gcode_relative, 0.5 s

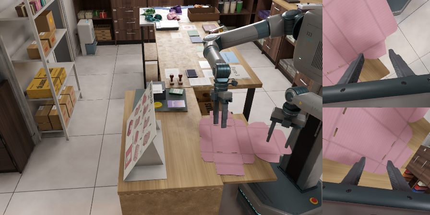R 606 8 111, 12 37 -92, -3 93 36, 61. L 412 200 96, 4 -4 -100, -69 72 -5, 70. Base. Camera 1200 866 938, -26 -77 -58, -94 33 -1

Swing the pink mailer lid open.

T1 G91 G1 X-0.6 Y0.0 Z-13.7 A0.0 B0.2 C0.1 S49.7
T2 G91 G1 X0.0 Y-0.1 Z-13.8
